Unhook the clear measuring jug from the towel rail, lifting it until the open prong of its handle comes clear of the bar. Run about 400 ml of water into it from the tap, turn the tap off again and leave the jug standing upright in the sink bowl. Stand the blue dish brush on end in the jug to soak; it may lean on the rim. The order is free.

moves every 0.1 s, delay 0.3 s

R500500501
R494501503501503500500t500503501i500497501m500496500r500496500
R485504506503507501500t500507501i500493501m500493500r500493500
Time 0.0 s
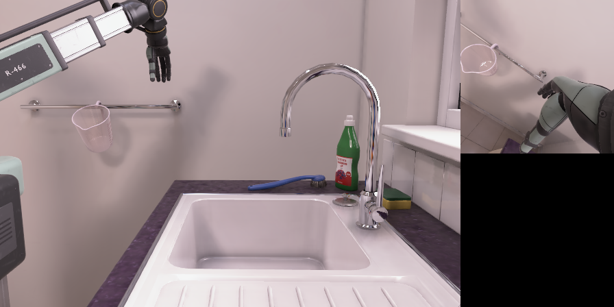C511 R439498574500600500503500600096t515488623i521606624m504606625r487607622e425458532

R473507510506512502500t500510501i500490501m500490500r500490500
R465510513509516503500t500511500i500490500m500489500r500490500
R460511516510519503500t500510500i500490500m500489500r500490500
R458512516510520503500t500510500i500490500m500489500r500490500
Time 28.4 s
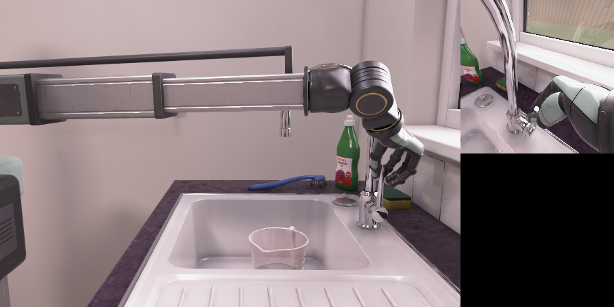C511 R576547447492590543596496526004t524532625i522550625m504552623r488548622e530505421

R458477495499494497500t496490500i499515500m500513501r500516500
R441491503498492497500t498490501i499510501m500512501r500510499
R434498507498492497500i500506501m500509500r500510499
R432502509497491497500t500497500
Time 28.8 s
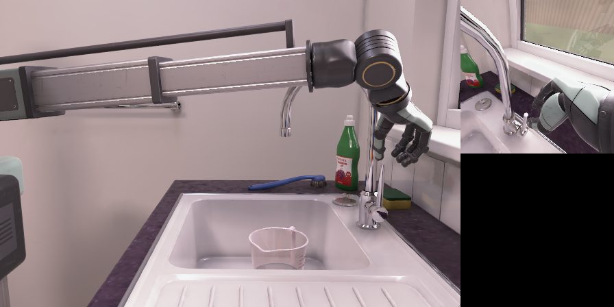C511 R575535441492590543596496527027t517524624i522566624m504564624r488564622e529494415

R432503509497491497500t500501500
R432504508497491497500
R432504508498491497500
R433503510498491497500
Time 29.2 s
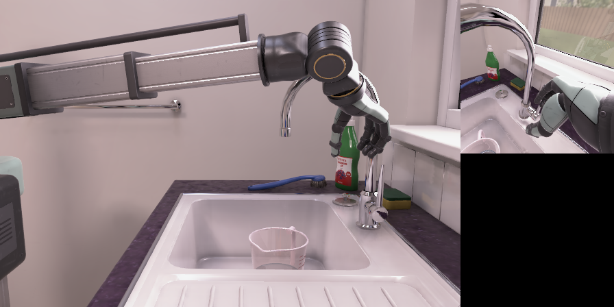C511 R553534442492592539593492536048t515514625i521577625m504577625r488577621e509493416

R433503512497490497500
R435504518496488496500
R438506525496486495500
R446507536495483494500
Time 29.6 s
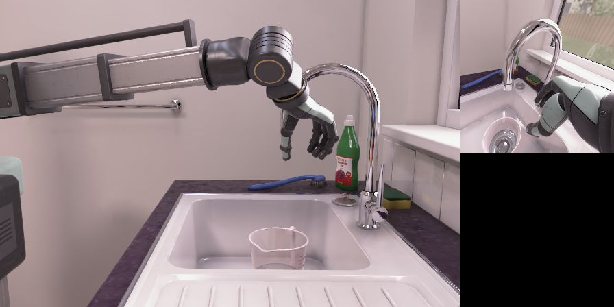C511 R530535444492593536588490546047t515516625i521577625m504577625r488578621e487495418

R455508544495481494500
R467508552494480493500
R477508556494480493500
R487508560494479492500
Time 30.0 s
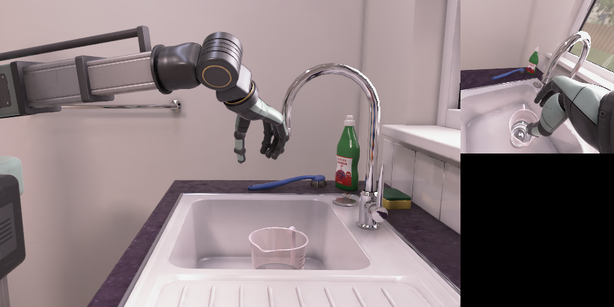C511 R508538452493595530579487560047t515516625i521577625m504577625r488578621e468497425

R494508562494479492500
R501509563494479492500
R506509564494480493500
R512511565495480493500
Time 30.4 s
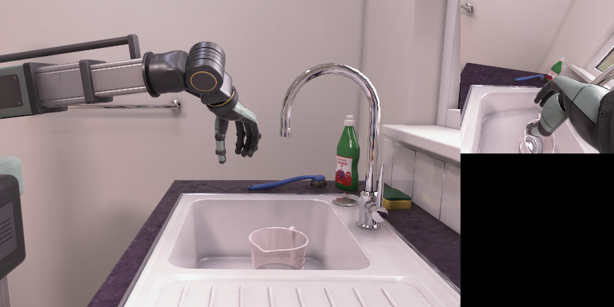C511 R498541470495598521560486579047t515516625i521577625m504577625r488578621e462498441

R517511565495481493500
R523512564496481493500
R527512562495482493500
R530513560496483493500
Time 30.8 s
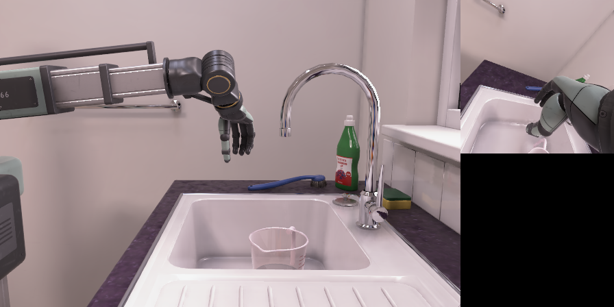C511 R500544492500599512537488592047t515516625i521577625m504577625r488578621e468500460

R531513559496484493500
R532513558496484493500
R533513558496484493500
R533513558496484494500
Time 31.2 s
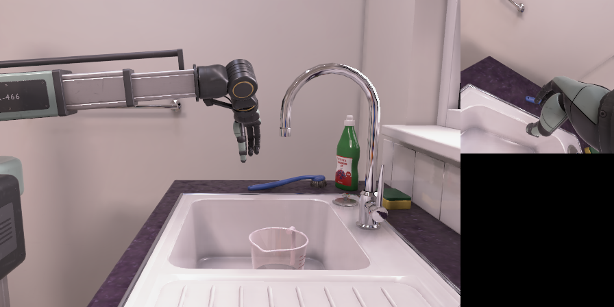C511 R509549514506600507514492599047t515516625i521577625m504577625r488578621e480502479

R531515555496485494500
R523521542497489495500
R514526527498493497500
R506521513
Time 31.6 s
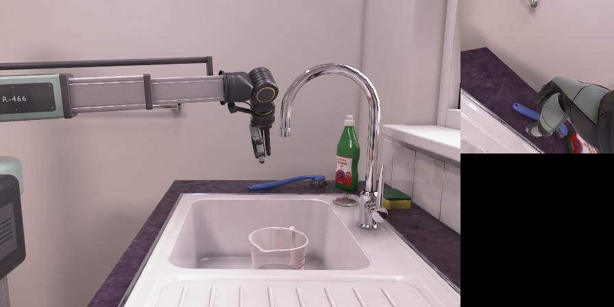C511 R521554534513599504494497600047t515516625i521577625m504577625r488578621e495505499

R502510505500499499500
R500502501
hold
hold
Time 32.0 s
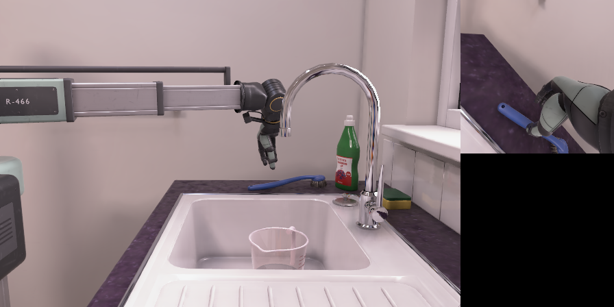C511 R528562546517599502483501599047t515516625i521577625m504577625r488578621e503511511

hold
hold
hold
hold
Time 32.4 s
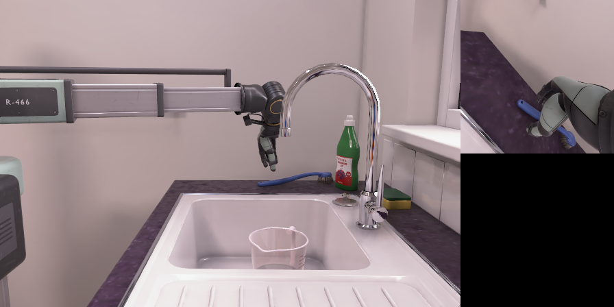C511 R528563546518598503483500599047t515516625i521577625m504577625r488578621e503512511

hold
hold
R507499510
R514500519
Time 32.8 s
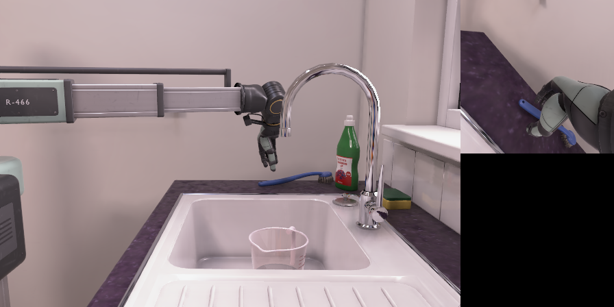C511 R528563546518598503483500599047t515516625i521577625m504577625r488578621e503512510

R519500525
R518500524
R512499516
R505499508
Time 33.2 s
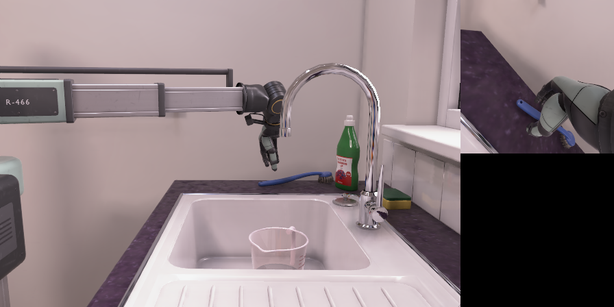C511 R530563548518598503483500599047t515516625i521577625m504577625r488578621e505512513

hold
hold
hold
hold
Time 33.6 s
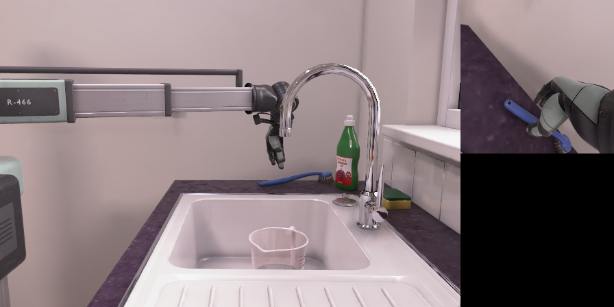C511 R535563555517598502483500599047t515516625i521577625m504577625r488578621e510512519

R502509503t500505500i500497500m500497500r500497500
R504519505t500504499i500499500m500499500r500495500
R506528507t500510498i500495499m500497499r500496500
R507529507t500502500i500498500m500498500r500499500
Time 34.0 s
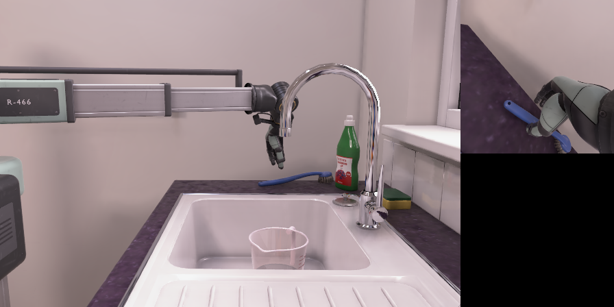C511 R535563555517598503483500599047t515516625i521577625m504577625r488578621e510512519

R506527506t500503500i500498500m500499500r500499500
R505523505t500510499i500494500m500497500
R503517504t500499500i500501500m500501500
R502511503t500495500i500501500m500499500
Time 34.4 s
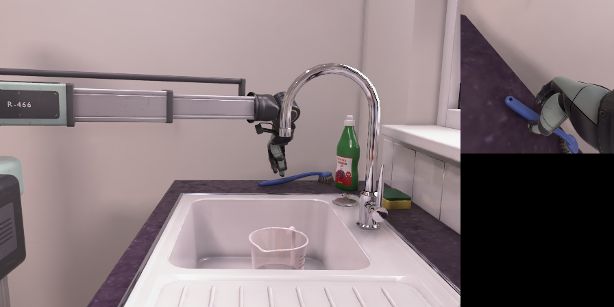C511 R537571556517598503483500599036t515523624i521573625m504574625r488574621e512519520

R501505502t500493501
hold
R500502500i500502501
hold
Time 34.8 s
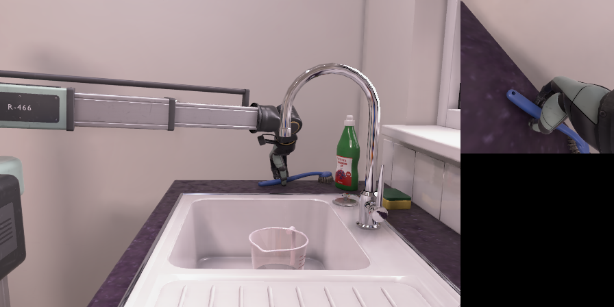C511 R538578558517598503483500599034t515524624i521572625m504574625r488573621e514525521

hold
R500499501
R501496502i500503501
R501495502
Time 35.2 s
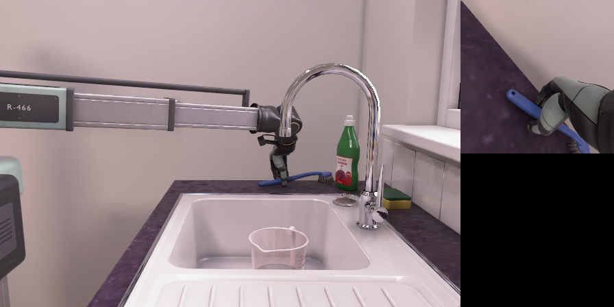C511 R538578558517598503483500599036t515521624i521572625m504573625r488573621e514526521

hold
Ri500499500
hold
hold
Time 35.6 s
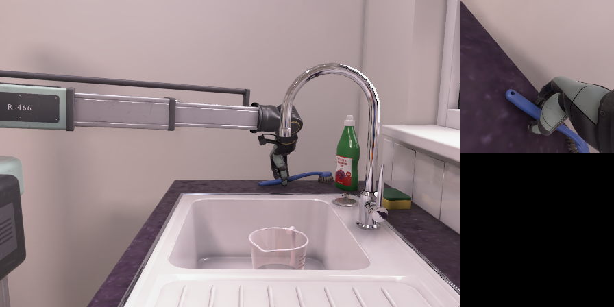C511 R539578558517598503483500599038t515521624i521574626m504573625r488573621e514525522

Rt500504500i500495499m500497500r500497500
Rt500505500i500493499m500496500r500495500
Rt500505500i500494500m500496501
Rt500504500i500496500m500496500r500495500
